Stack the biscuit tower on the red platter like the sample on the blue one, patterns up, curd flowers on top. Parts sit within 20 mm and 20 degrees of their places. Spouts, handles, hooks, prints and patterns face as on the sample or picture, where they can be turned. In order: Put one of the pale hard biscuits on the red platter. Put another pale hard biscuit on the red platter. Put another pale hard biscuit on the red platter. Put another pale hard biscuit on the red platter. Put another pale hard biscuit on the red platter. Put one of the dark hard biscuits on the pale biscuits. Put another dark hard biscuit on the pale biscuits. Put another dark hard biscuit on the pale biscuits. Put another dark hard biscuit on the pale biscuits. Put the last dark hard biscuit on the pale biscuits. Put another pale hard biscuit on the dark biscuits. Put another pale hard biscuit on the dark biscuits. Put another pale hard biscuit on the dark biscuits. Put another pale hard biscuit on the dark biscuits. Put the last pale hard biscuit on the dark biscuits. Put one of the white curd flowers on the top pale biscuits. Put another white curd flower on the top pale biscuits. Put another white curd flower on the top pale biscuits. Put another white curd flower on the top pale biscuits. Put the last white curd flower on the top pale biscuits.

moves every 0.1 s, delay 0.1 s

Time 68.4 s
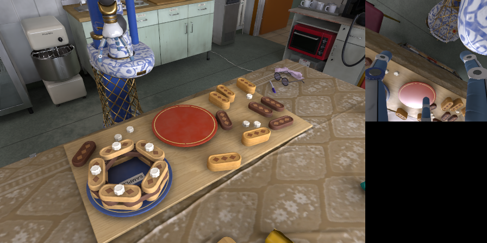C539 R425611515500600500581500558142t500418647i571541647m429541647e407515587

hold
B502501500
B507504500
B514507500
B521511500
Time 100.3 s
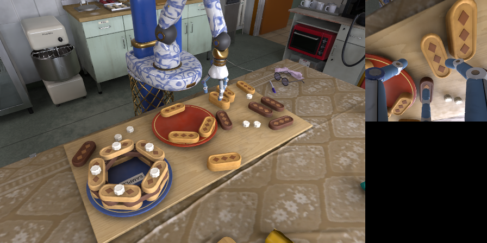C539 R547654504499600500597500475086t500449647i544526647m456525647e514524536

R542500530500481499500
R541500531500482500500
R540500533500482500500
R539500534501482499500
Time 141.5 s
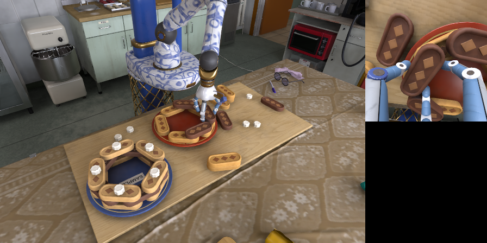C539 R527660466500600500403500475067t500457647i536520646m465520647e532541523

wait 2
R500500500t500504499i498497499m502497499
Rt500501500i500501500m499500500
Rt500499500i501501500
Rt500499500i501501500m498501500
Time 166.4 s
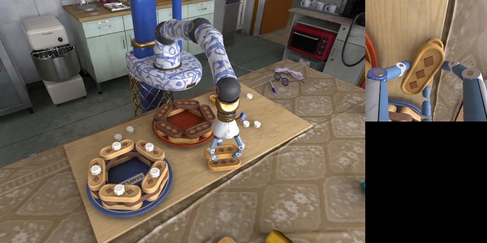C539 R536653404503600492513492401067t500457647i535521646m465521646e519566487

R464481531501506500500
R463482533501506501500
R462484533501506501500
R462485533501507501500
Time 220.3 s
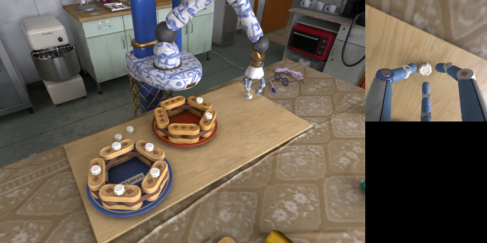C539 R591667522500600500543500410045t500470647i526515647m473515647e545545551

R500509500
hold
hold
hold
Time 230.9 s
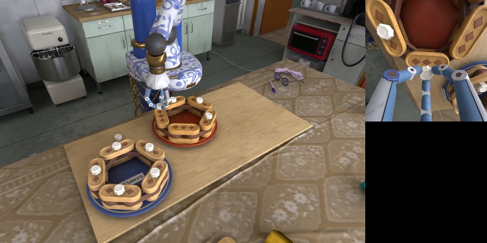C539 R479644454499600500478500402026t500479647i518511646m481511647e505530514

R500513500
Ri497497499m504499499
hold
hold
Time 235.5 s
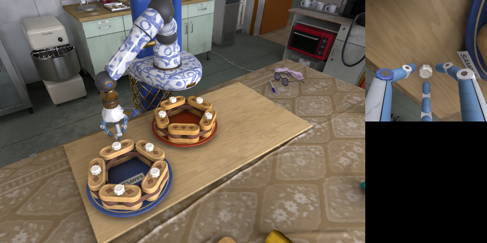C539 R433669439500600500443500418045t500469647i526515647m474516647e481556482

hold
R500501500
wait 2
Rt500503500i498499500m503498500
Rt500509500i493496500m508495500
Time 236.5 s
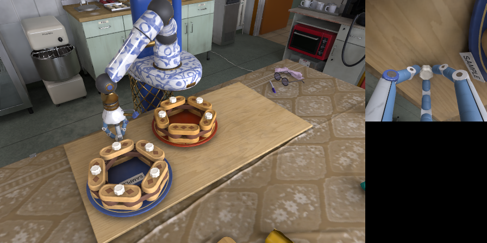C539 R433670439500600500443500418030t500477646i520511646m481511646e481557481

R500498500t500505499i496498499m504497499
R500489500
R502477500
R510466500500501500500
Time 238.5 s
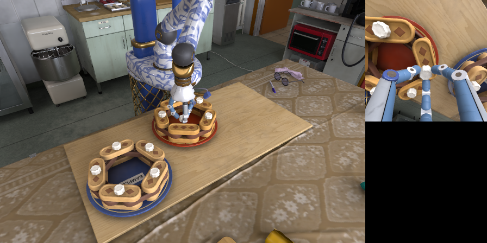C539 R503643434499600500426500433026t500479646i518510647m481511647e521545505

hold
R500500500
hold
R500501500
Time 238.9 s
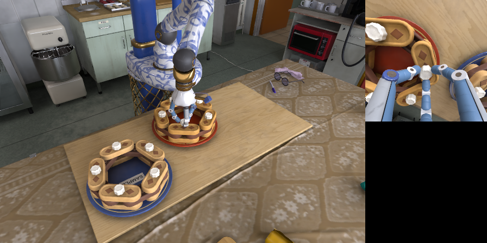C539 R503645434500600500426500433026t500479646i518510647m481511647e522546504

R500506500
R501510500
R501510500
R500508500
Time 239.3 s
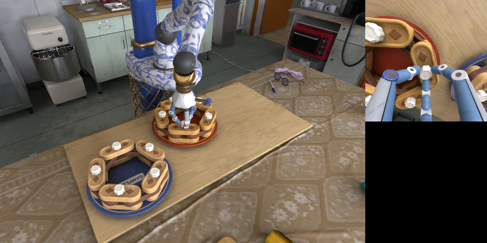C539 R503649434500600500426500433026t500479646i518510646m481511647e522547503

R499505500
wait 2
Rt500502500i498499499m502499500
Rt500501500i499500500m501500500
Rt500499500i501500500m499500500
Rt500498500i501501500m499501500
Rt500498500i502501500m498501500
Rt500497500i503501500m497501500
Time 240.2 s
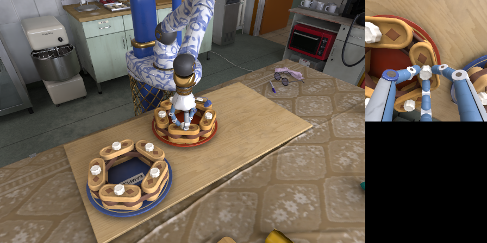C539 R503650434500600500426500433029t500477647i519511646m480511647e522547503

Rt500494500i506503500m495503500
Rt500491500i509505500m492505500
hold
hold
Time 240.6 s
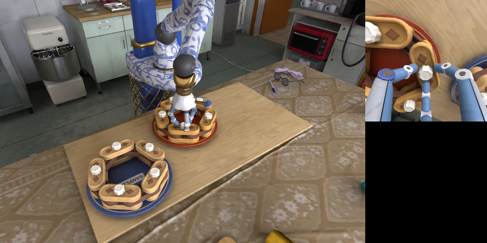C539 R503650434500600500426500433047t500468647i527515646m473516647e522547503

Ri502502500
Rt500499500
R500498500
R500488500
R500476501
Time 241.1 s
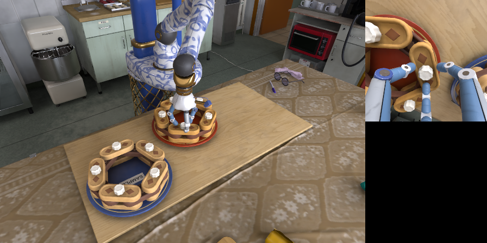C539 R503648434500600500426500433050t500467647i528516647m472517647e522547503

R499464505
R498457511e496479521
R496461523
R494469535
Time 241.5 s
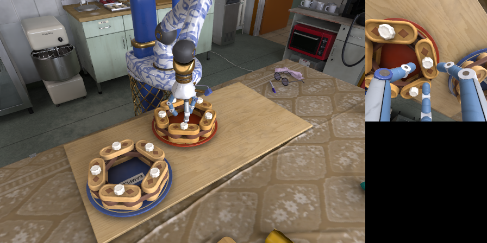C539 R502634438500600499426500433050t500467647i528516647m472517647e520538512

R492479543
R491486547
R492489548
R492490548e478477542
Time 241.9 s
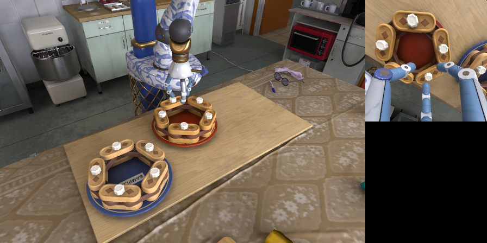C539 R499626455500600499426499433050t500467647i528516647m472517647e513525530

R493492541
R495495531
R497497517
R499499507
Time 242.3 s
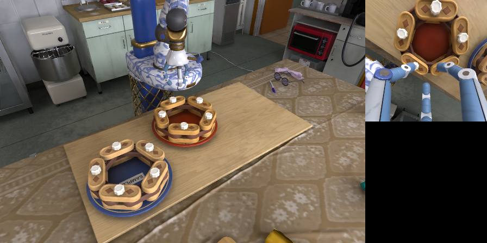C539 R496623471500600499426500433050t500467647i528516647m472517647e503519542

hold
hold
hold
hold
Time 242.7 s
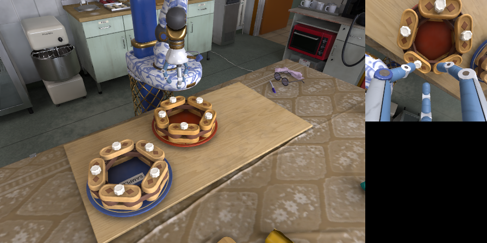C539 R496622471500600500426500433050t500467647i528516647m472517647e503519542

hold
hold
hold
hold
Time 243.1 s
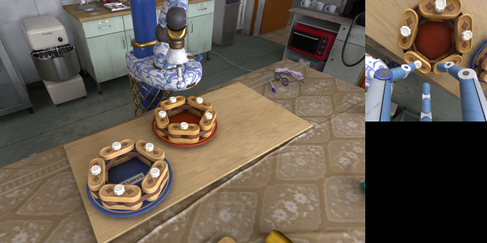C539 R496622471500600500426500433050t500467647i528516647m472517647e504519542

hold
hold
hold
hold
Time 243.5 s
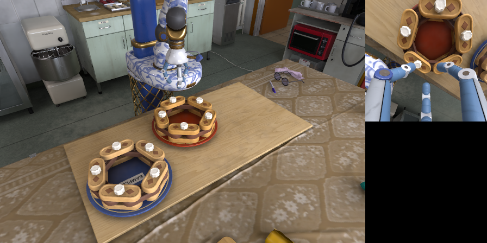C539 R496622471500600500426500433050t500467647i528516647m472517647e504519542

done
